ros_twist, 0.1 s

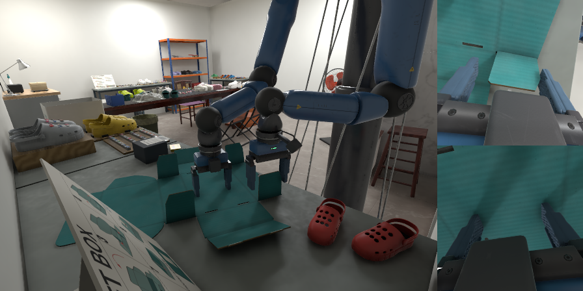R 487 39 15, 0 0 -100, 100 1 0, 93. L 352 143 66, 0 0 -100, -100 -1 0, 94. Base. Camera 654 641 387, -29 -89 -34, -95 32 -4

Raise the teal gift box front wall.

right_twist: {linear: {x: 0.000, y: 0.000, z: 0.000}, angular: {x: 0.00, y: 0.00, z: 0.00}}
right_gripper: {position: 0.093}
left_twist: {linear: {x: 0.096, y: 0.002, z: 0.093}, angular: {x: 0.00, y: 0.00, z: 0.00}}
left_gripper: {position: 0.094}
cmd_vel: {linear: {x: 0.000, y: 0.000}, angular: {z: 0.00}}
